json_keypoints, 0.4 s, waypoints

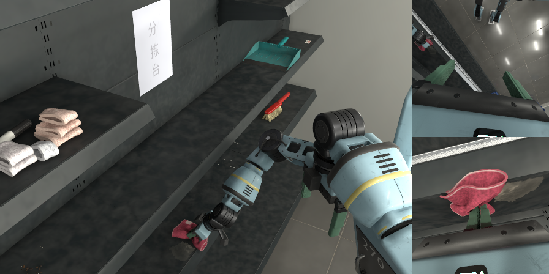R 486 -545 775, 50 -42 -76, 66 75 2, 4. L 325 -20 1347, 0 0 -100, 0 100 0, 110. Camera 735 515 1949, -23 -80 -55, -96 27 1
{"right": {"points": [426.4, -494.4, 865.4, 477.9, -554.3, 774.4, 493.9, -536.4, 774.8]}, "left": {"points": [325.1, -20.1, 1466.6, 325.4, 44.8, 1346.6, 325.3, -85.2, 1346.7]}}

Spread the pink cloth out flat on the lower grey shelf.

{"right": {"points": [418.1, -485.8, 908.3, 469.5, -545.4, 817.0, 484.7, -528.5, 817.3]}, "left": {"points": [325.3, -20.7, 1466.5, 325.6, 44.2, 1346.5, 325.5, -85.8, 1346.6]}}
